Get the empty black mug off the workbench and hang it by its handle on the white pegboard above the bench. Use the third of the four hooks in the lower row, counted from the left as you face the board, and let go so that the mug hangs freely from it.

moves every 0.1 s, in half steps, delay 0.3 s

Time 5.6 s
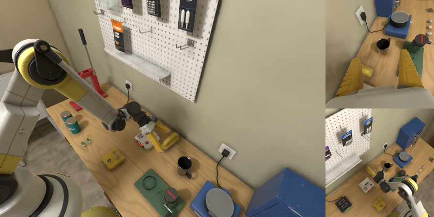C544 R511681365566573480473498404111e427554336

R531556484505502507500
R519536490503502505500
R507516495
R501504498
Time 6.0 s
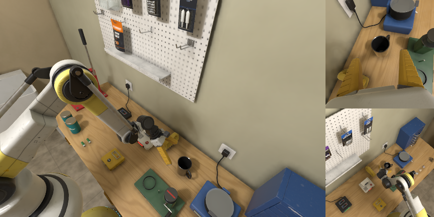C544 R522700358559578480470499405111e440568337

R500500500
hold
R503502500
R508512496
R518526494
R533546489
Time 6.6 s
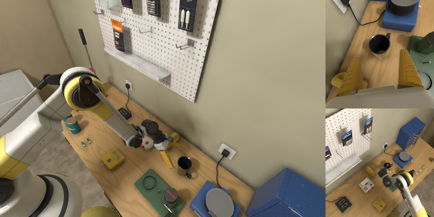C544 R525705357557580481469500405111e444572336

R541558485
R544562485501498498500
R540556487
R536550488
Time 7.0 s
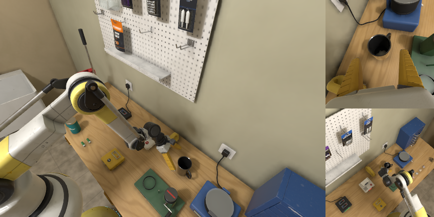C544 R529710356557580481469500405111e447577336

R532544490
R525534492
R515522494
R505510497
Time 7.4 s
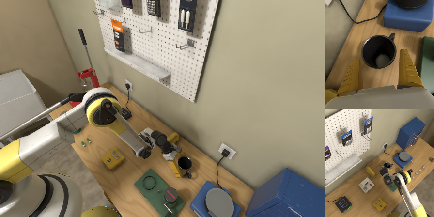C544 R539724352558579482469500405111e455593335

hold
hold
R500500500500500500460
R500500500500500500460
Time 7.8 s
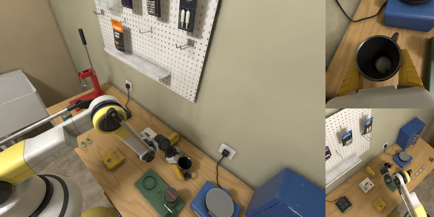C544 R542728351558579482470500405111e457596335

R500500500500500500460
hold
R502500501500500500460
R502500501500500500490
R500500500500500500490
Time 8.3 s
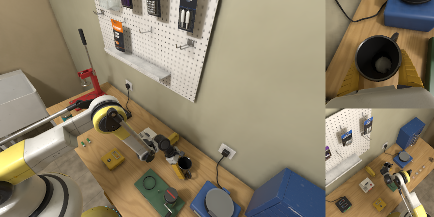C544 R542728351558579482470501405091e457596335

R500500500500500500490
R500500500499500502490
hold
R500500500502500501500
hold
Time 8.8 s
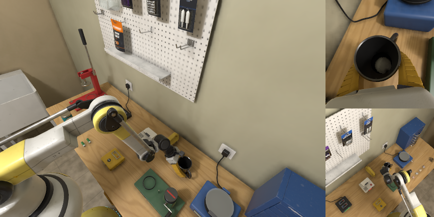C544 R542728351558579482469500405078e457596335

hold
R499488502
R499474502
R495450503498500499500
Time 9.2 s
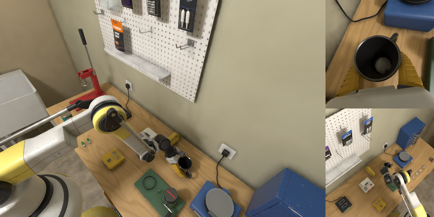C544 R542728351558580482470501405078e457596334

R491428508498498499500
R483412514498496499500
R478402520498496496500
R468402528498496496500
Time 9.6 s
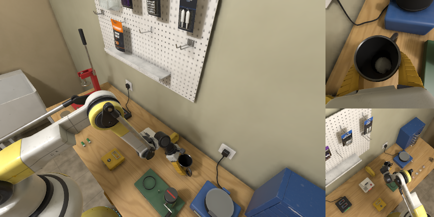C544 R541721352558580482470500405078e455591334

R463408534498494496500
R459410539498494496500
R454412542500494497500
R447416544500492497500
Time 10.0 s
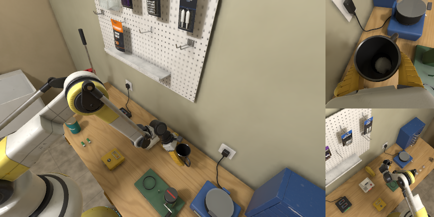C544 R535700357559579483473500404078e447573333

R447420544501492496500
R447422544501494496500
R443422546501492496500
R440424546501492496500
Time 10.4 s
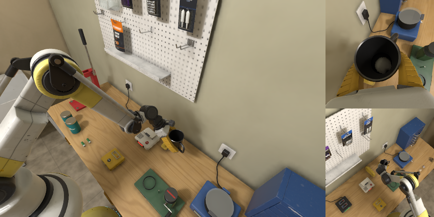C544 R525681366562577486478500402078e434558332

R440426546501492496500
R439426548503492497500
R439430548503492497500
R437428547503492497500
